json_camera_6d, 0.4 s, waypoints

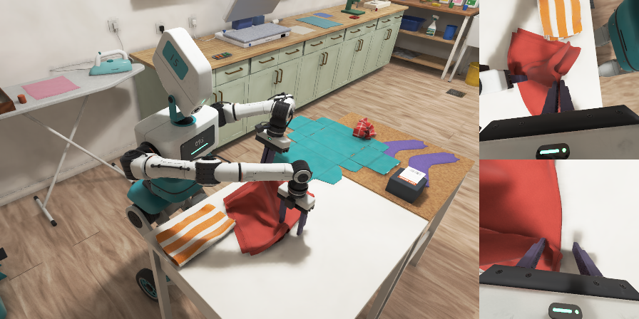R 191 247 1250, -4 80 59, 72 43 -54, 71. L 93 52 1297, -21 88 43, -69 -45 57, 6. Base. Camera 1099, 3 -81 -59
{"right": {"position": [0.191, 0.247, 1.250], "rotation": [0.690, -0.411, 0.596, 0.723, 0.431, -0.539], "gripper": 0.071}, "left": {"position": [0.093, 0.052, 1.297], "rotation": [-0.691, 0.180, -0.700, -0.691, -0.448, 0.567], "gripper": 0.006}, "base": [0.000, 0.000, 0.000]}

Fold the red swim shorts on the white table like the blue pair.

{"right": {"position": [0.194, 0.236, 1.237], "rotation": [0.688, -0.411, 0.598, 0.725, 0.422, -0.544], "gripper": 0.071}, "left": {"position": [0.091, 0.050, 1.295], "rotation": [-0.688, 0.164, -0.707, -0.691, -0.444, 0.570], "gripper": 0.004}, "base": [0.000, 0.000, 0.000]}
